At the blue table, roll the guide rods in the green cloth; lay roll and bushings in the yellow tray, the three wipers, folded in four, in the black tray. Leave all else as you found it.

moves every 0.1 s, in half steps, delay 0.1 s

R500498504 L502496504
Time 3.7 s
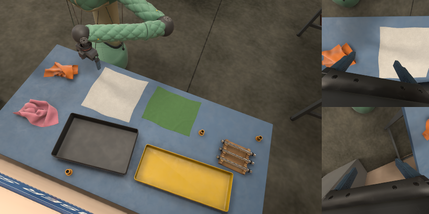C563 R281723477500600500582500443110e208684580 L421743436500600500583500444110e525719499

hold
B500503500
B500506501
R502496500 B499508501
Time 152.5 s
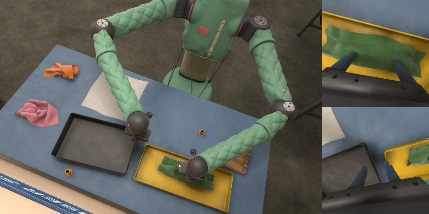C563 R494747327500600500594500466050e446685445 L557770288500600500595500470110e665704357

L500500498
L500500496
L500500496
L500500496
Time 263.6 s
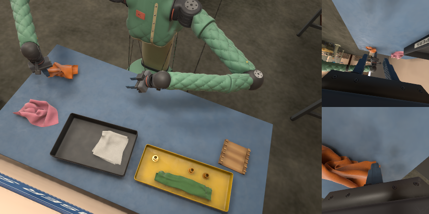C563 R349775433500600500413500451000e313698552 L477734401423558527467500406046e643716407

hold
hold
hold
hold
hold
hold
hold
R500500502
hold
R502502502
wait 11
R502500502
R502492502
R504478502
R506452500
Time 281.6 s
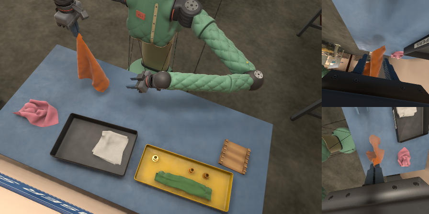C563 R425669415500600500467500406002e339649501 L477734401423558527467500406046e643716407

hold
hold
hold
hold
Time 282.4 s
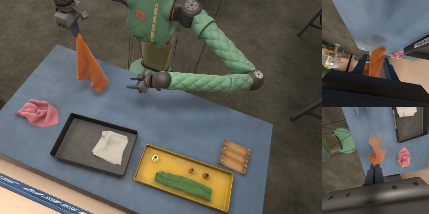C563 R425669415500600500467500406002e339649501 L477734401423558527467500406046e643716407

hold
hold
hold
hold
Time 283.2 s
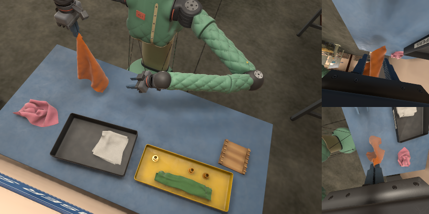C563 R425669415500600500467500406002e339649501 L477734401423558527467500406046e643716407

hold
hold
hold
hold
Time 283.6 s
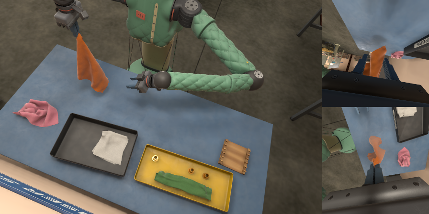C563 R425669415500600500467500406002e339649501 L477734401423558527467500406046e643716407

hold
hold
hold
hold
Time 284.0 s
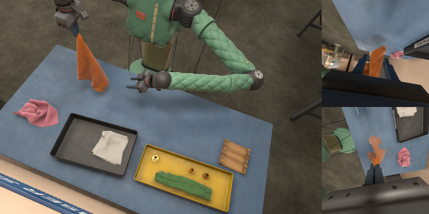C563 R425669415500600500467500406002e339649501 L477734401423558527467500406046e643716407

hold
hold
hold
hold
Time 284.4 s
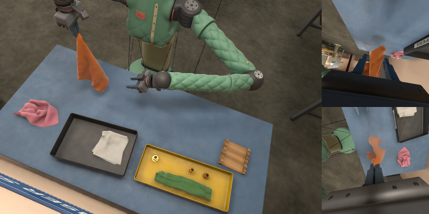C563 R425669415500600500467500406002e339649501 L477734401423558527467500406046e643716407

hold
R500496504500496500500
R502496504500488500500
R504498502500478500500
R506498502500470500500e502510484
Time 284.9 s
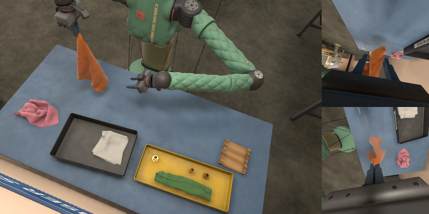C563 R425669415500600500472500404002e339649501 L477734401423558527467500406046e643716407

R506498502500466500500e506496492
R506498504500466500500e508484500
R506496504500466500500
R506496504500466500500
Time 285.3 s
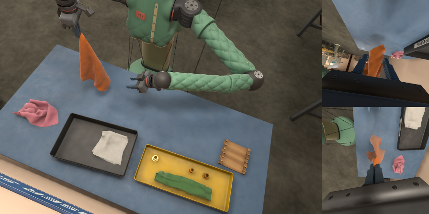C563 R427669415500600500497500400002e340647501 L477734401423558527467500406046e643716407

R506498504500464498500e502514482
R506498504500464498500
R506498504500466500500
R506498504500466500500e506498490
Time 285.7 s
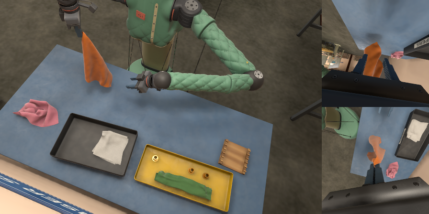C563 R428669415500600500523500403002e340649499 L477734401423558527467500406046e643716407

R506496504500466500500e510482500
R506496504500464500500
R506498502500466500500
R504498500500466500500e502512482
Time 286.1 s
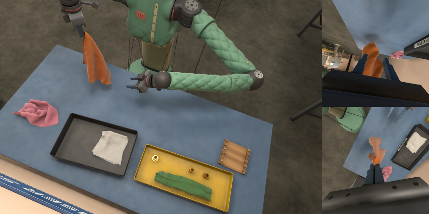C563 R430669415500600500547500412002e341647499 L478734402423558527467500406046e643716407

R504498502500466500500
R506498504500466500500
R506498504500466500500e502514482
R506496504500466500500e506498492
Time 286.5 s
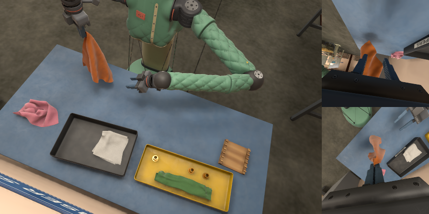C563 R431669415500600501568501427002e341649496 L477734401423558527467500406046e643716407

R508496504500464500500e508486498
R508496504500464500500e506492494
R506496502500466500500e504508484
R504500500500466500500
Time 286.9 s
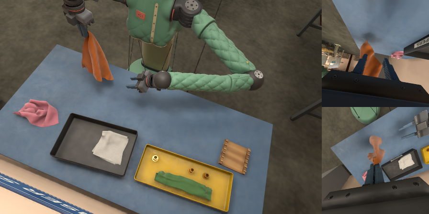C563 R433668415500600501585501447002e342646497 L478734401423558527467500406046e643716407

R504500500500466500500
R504496502500466498500e502512484
R506496504500466498500e506496494
R506496504500466500500e508486500
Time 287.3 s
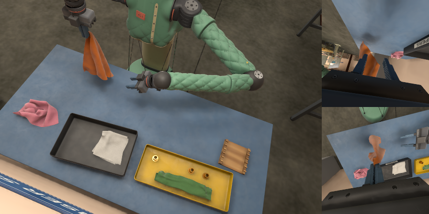C563 R434669415500600501595500470002e343648494 L477734401423558527467500406046e643716407

R506498504498466500500
R506496502498464500500e504506486
R504500500500466500500
R504498502500466500500
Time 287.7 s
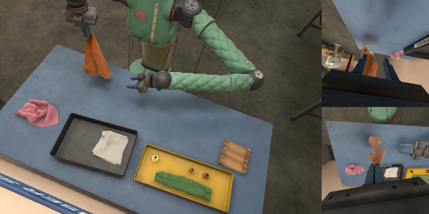C563 R436669415500600500600500496002e344647495 L478734401423558527467500406046e643716407

R504498502500468500500
R506496504500468500500
R506496504500472500500
R504496504500476500500e504508486
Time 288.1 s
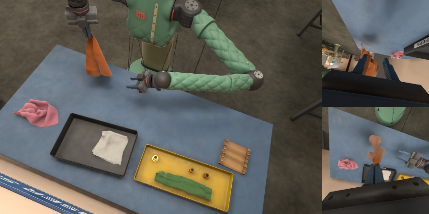C563 R437669414500600500598500519002e344649492 L477734401423558527467500406046e643716407

R502498502500482500500
R502498502500486500500
R500498502500490500500
R500498502500494500500
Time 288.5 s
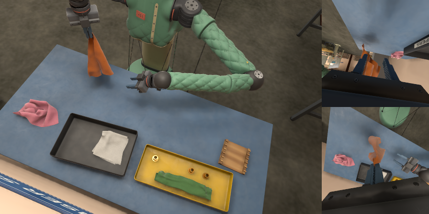C563 R438669414500600500595500532002e344650491 L477734401423558527467500406046e643716407

hold
hold
hold
hold
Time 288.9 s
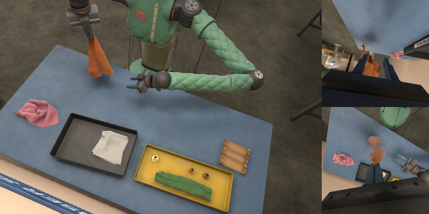C563 R438669414500600500594500533002e344650490 L477734401423558527467500406046e643716407

hold
hold
hold
hold
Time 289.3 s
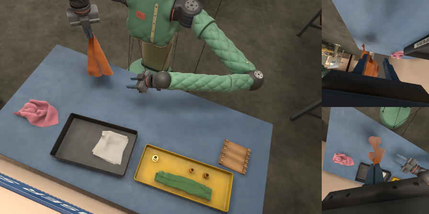C563 R438669414500600500594500533002e344650490 L477734401423558527467500406046e643716407

hold
hold
hold
hold
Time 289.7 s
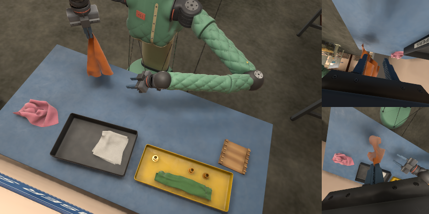C563 R438669414500600500594500533002e344650490 L477734401423558527467500406046e643716407

hold
hold
hold
hold
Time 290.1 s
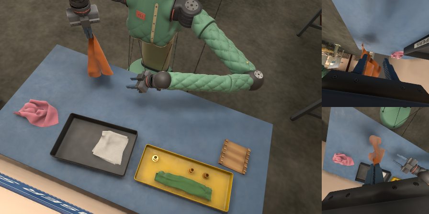C563 R438669414500600500594500533002e344650490 L477734401423558527467500406046e643716407

hold
hold
hold
R498498504500498500500 L494494498500504500500
R498498504500496500500 L488490494500510500500
